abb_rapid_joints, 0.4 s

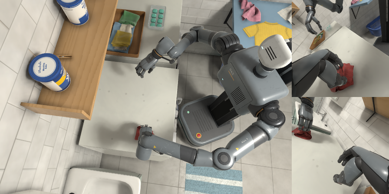R joints -1 51 5 137 44 -76 22, 511 -295 1005, 18 3 -98, 96 20 18, 40, tips 17 19 123, 26 75 124, 6 75 124, -15 75 121. L joints 80 36 -76 61 126 -74 -81, 623 49 910, 1 -1 -100, 39 92 0, 34, tips 17 -21 124, 26 -72 125, 6 -72 125, -15 -72 121. Torso joints 638. Base. Camera 692 213 2095, -11 -31 -94, -94 34 0
T_ROB_R: MoveAbsJ [-0.9,50.8,4.8,137.1,43.6,-76.1,22.5], vmax, fine, tool0;
T_ROB_R: g_MoveTo 39.5;
T_ROB_R: Set_thumb [16.9,18.9,123.4];
T_ROB_R: Set_index [26.1,74.8,124.4];
T_ROB_R: Set_middle [5.6,75.1,124.5];
T_ROB_R: Set_ring [-15.1,75.1,121.0];
T_ROB_L: MoveAbsJ [80.1,36.2,-76.0,60.9,126.3,-74.1,-80.5], vmax, fine, tool0;
T_ROB_L: g_MoveTo 33.9;
T_ROB_L: Set_thumb [16.7,-21.5,123.8];
T_ROB_L: Set_index [25.8,-71.7,124.6];
T_ROB_L: Set_middle [5.6,-72.1,124.6];
T_ROB_L: Set_ring [-14.9,-72.3,121.0];
Set_torso [637.5];
Set_base [0.0,0.0,0.0];

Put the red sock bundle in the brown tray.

T_ROB_R: g_MoveTo 39.7;
T_ROB_R: Set_thumb [17.0,18.0,123.5];
T_ROB_R: Set_index [26.2,74.8,124.4];
T_ROB_R: Set_middle [5.6,74.8,124.4];
T_ROB_R: Set_ring [-15.2,75.1,120.9];
T_ROB_L: MoveAbsJ [81.6,39.2,-74.8,64.7,126.7,-75.3,-77.8], vmax, fine, tool0;
T_ROB_L: g_MoveTo 34.2;
T_ROB_L: Set_thumb [16.8,-21.2,123.9];
T_ROB_L: Set_index [25.9,-71.8,124.6];
T_ROB_L: Set_middle [5.6,-72.6,124.6];
T_ROB_L: Set_ring [-15.0,-72.4,120.9];
